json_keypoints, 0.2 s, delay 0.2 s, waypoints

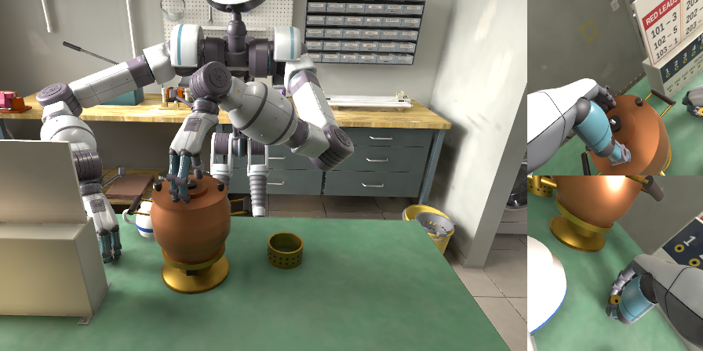R 699 -326 842, 1 -1 -100, 87 50 1, 20, tips 23 35 153, 30 74 155, 5 77 154. L 748 -81 1087, 0 -1 -100, -98 21 0, 99, tips 21 2 153, 30 -118 155, 6 -118 154. Base. Camera 1518 78 1482, -90 2 -43, 1 100 2
{"right": {"points": [697.8, -325.6, 961.9, 681.9, -336.4, 841.8, 716.3, -316.4, 842.0], "thumb": [22.5, 35.2, 153.3], "index": [30.3, 74.0, 154.6], "middle": [5.5, 76.7, 154.2]}, "left": {"points": [747.9, -80.8, 1207.2, 690.0, -68.9, 1087.0, 806.7, -94.0, 1087.5], "thumb": [21.1, 1.6, 153.1], "index": [29.7, -118.2, 154.5], "middle": [5.6, -118.1, 154.4]}, "base": [0.0, 0.0, 0.000]}

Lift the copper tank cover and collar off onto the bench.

{"right": {"points": [698.4, -326.6, 962.7, 688.2, -332.7, 842.6, 709.8, -319.9, 842.7], "thumb": [24.7, 58.2, 147.0], "index": [29.5, 60.5, 150.0], "middle": [6.1, 67.3, 150.4]}, "left": {"points": [748.7, -80.8, 1205.8, 690.2, -68.8, 1085.9, 806.4, -93.9, 1085.6], "thumb": [21.4, 1.7, 153.9], "index": [29.7, -117.7, 154.9], "middle": [5.7, -118.2, 154.7]}, "base": [-0.3, 0.4, 0.000]}
